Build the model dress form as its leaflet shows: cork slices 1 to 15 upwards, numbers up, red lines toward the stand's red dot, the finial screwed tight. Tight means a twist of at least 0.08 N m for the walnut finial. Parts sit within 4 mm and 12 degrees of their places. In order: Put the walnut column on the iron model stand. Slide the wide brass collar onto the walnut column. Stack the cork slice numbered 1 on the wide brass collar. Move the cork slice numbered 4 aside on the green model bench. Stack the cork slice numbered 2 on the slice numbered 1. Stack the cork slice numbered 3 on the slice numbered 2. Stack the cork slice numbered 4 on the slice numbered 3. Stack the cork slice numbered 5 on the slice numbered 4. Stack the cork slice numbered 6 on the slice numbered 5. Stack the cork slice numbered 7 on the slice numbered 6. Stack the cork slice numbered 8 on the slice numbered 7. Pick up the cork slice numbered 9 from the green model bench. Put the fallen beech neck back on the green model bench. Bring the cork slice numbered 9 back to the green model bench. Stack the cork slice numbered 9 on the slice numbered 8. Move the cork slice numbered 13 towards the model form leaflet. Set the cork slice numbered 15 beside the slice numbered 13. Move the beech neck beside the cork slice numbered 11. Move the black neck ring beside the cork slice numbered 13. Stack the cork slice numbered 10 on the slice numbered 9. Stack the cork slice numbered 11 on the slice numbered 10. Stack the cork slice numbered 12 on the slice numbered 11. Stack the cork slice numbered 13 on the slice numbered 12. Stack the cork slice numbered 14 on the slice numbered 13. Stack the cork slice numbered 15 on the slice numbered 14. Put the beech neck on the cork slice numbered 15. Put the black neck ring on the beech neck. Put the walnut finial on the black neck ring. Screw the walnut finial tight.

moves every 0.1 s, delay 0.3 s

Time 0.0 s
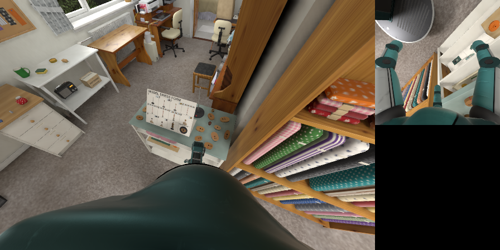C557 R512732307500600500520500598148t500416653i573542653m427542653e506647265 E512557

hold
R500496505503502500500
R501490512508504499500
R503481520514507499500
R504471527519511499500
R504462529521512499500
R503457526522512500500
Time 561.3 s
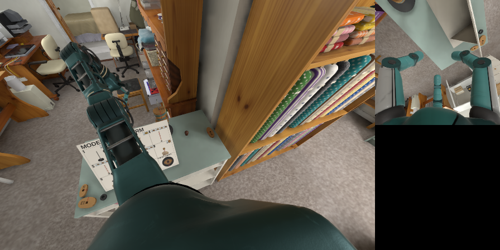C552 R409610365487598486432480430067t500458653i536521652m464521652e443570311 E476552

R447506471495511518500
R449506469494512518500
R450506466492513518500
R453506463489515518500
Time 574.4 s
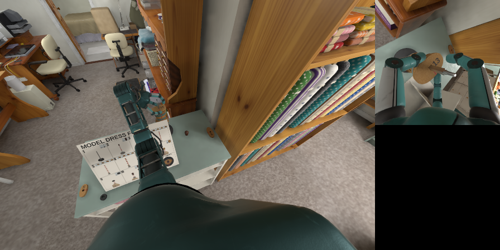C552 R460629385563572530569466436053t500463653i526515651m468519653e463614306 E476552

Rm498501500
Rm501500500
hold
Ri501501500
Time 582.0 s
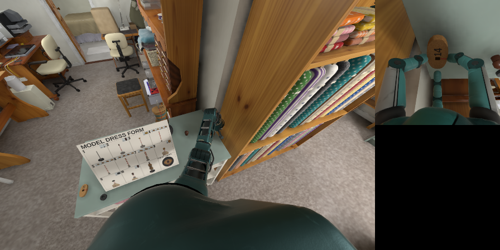C552 R541680384487591539403479515043t500469652i527515652m476514651e513626301 E476552

hold
hold
hold
R491491502498495499500
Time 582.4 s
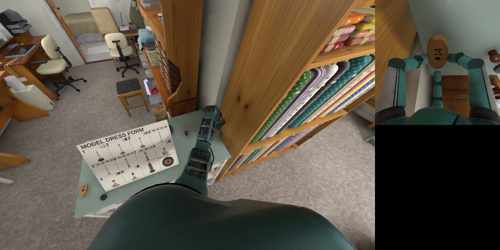C552 R541676384487591538403479515043t500469652i527515652m476514651e513626301 E476552

R481480503496490498500
R468468502495483498500
R459462500495477500500
R455460497497474505500
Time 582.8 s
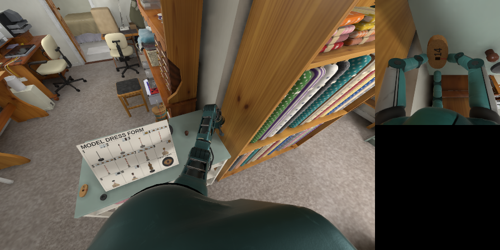C552 R538673384485592536403480511043t500469652i527515652m476514651e512625302 E476552

R455461493500472510500
R455461492502471512500
R455461493504471512500
R455460494505471510500
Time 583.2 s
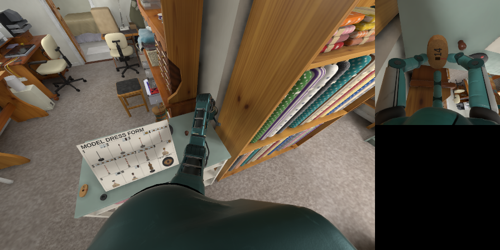C552 R521657383473593524405478479043t500469652i527515652m476514651e508623305 E476552

R455459494504471507500
R454458495504471503500
R454458494504471501500
R454458493504471499500
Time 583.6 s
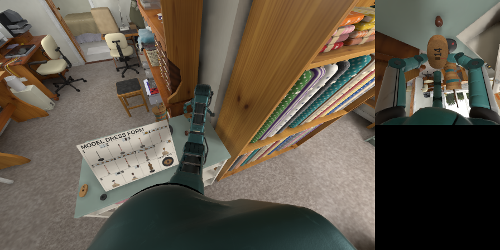C552 R501640380452587513426468441043t500469652i527515652m476514651e507622307 E476552

R454458493504471497500
R453458493504472495500
R454459493504474494500i496496499
R462467494503479495500i496496499
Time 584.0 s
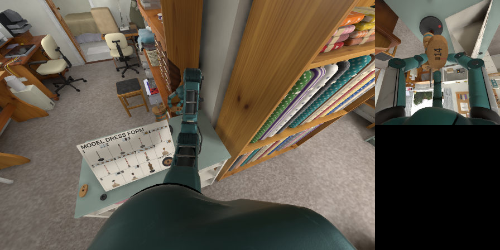C552 R481622377450587497458472414043t500469652i527515652m476514651e501614314 E476552

R471475496502484496500i496496499
R481484499502490497500i496496498
R489492502501495499500i496496498
R495497502i496496498
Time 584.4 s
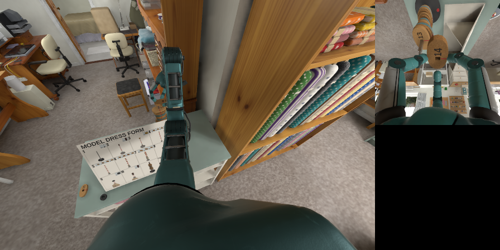C552 R464607374461591485489479403043t500469652i527515652m476514651e490601321 E476552

R498499502500500500500i497496499
Ri497496499
Ri497496499
Ri496496499
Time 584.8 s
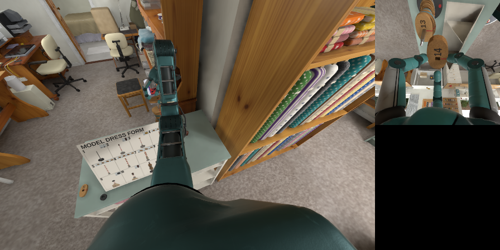C552 R460604374464592484496481402043t500469652i527515652m476514651e485597323 E476552

Ri496496499
Ri496496499
Ri496496498
R499500501i496496498
R496502506i497496498
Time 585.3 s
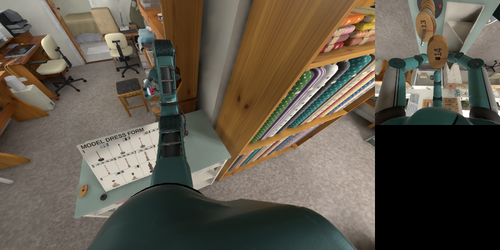C552 R460604374464592484495481402043t500469652i527515652m476514651e485596323 E476552

R493503512i497496499
R491507516i497496499
R491509516i497496499
R493509513i496495499
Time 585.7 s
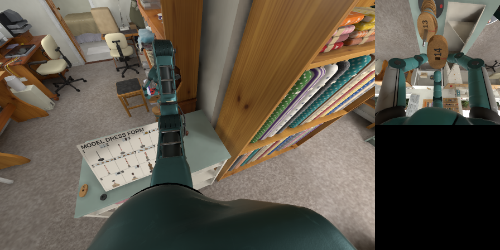C552 R459604376464592484495481402043t500469652i527515652m476514651e485596323 E476552

R496507508i496495499
R498504504i496495499
R499503502i497496498
R500503501i497495498
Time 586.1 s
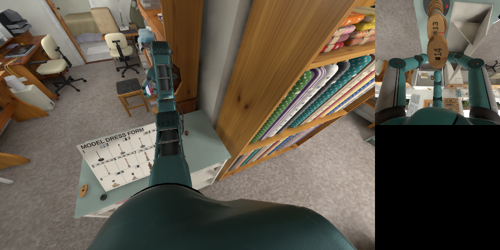C552 R455608382464592483495480402043t500469652i527516652m476514651e483593324 E476552

R500505500i497495498
R500507500i497495499
R500509500i497495499
R500511500i497495499
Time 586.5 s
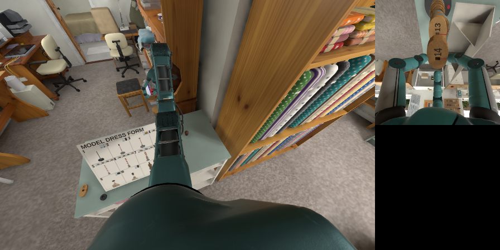C552 R455609383464592484495481402043t500469652i527515652m476514651e483593324 E476552

R500512500i497495499
R500514500i497495499
R500516500i497495499
R500519500i497495499
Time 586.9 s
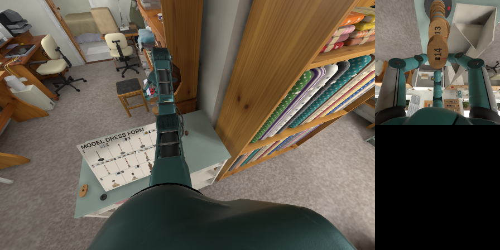C552 R455614383464592484495481402043t500469652i527516652m476514651e483596323 E476552

R500521500i497495498
R500517500i497495498
R500513500i497495499
R500510500i497495499
